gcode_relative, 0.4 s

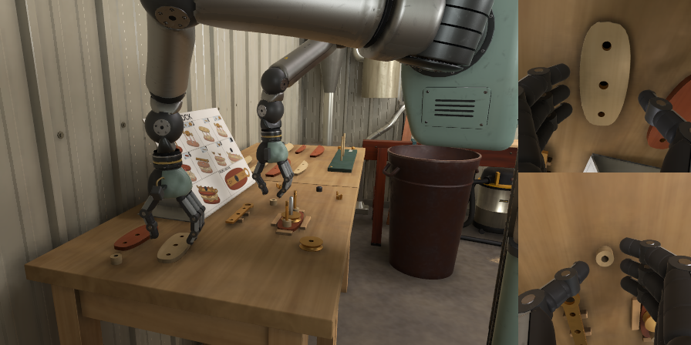R 517 -86 46, -4 -1 -100, -97 -25 4, 32, tips 0 -25 145, 23 24 147, 0 24 147, -23 24 147. L 551 286 40, -1 -2 -100, 90 44 -2, 71, tips 0 45 145, 23 -42 147, 0 -44 147, -23 -42 147. Base. Camera -8 820 361, 52 -82 -24, -85 -53 0

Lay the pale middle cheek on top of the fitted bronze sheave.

T1 G91 G1 X0.0 Y0.0 Z0.0 A0.0 B0.0 C0.0 S31.8
T2 G91 G1 X-1.7 Y-0.6 Z-17.7 A0.0 B0.0 C0.0 S71.0
